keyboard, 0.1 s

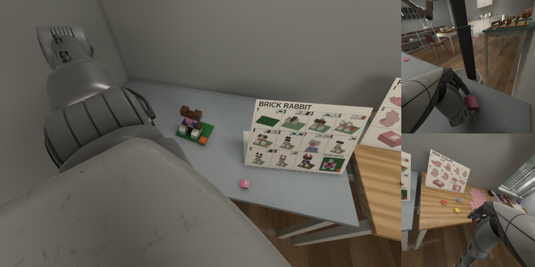R 658 411 -78, 0 100 0, 83 0 56, 104, tips 9 -10 133, 25 112 135, 7 113 135, -11 113 131. L -436 742 426, -32 91 -26, -64 0 77, 25, tips 14 -22 134, 17 -80 135, 7 -47 80, -11 -44 72. Base. Head 55 55. Camera 766, 0 82 57, 100 0 0

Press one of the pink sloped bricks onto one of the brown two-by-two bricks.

L> x1 thumb 1 -2 0 index 0 2 0
